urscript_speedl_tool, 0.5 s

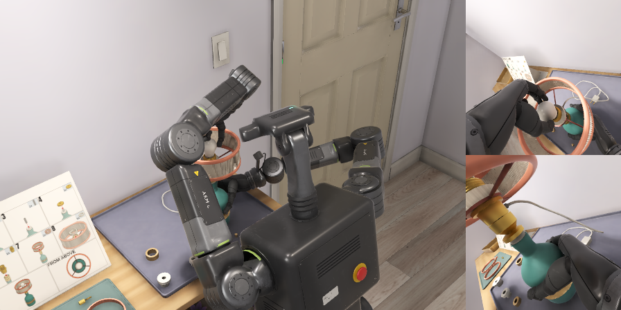R -103 1075 1251, -55 34 -77, -82 -2 58, 95, tips 15 -9 123, 21 104 124, 4 98 126, -12 99 122, -28 106 100. L -101 856 1256, 0 100 0, 100 0 5, 41, tips 15 -15 125, 23 -71 126, 6 -71 126, -10 -41 66, -22 -39 59. Base. Camera 1910, -2 58 81, 100 3 0

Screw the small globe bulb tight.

speedl(in_tool([0.000, 0.000, 0.000, 0.00, 0.00, 0.00]), a=5) # right
rq_move(42) # right
set_thumb([0.000, 0.000, 0.000]) # right
set_index([0.000, 0.000, 0.000]) # right
set_middle([0.000, 0.000, 0.000]) # right
set_ring([-0.001, 0.002, -0.001]) # right
set_little([0.000, 0.000, 0.000]) # right
speedl(in_tool([0.001, 0.001, 0.001, 0.00, 0.00, 1.76]), a=5) # left
rq_move(194) # left
set_thumb([0.001, -0.024, -0.002]) # left
set_index([-0.001, 0.013, -0.003]) # left
set_middle([0.000, 0.005, -0.003]) # left
set_ring([0.000, 0.000, -0.010]) # left
set_little([0.002, 0.000, -0.007]) # left
set_base([0.000, 0.000, 0.000])
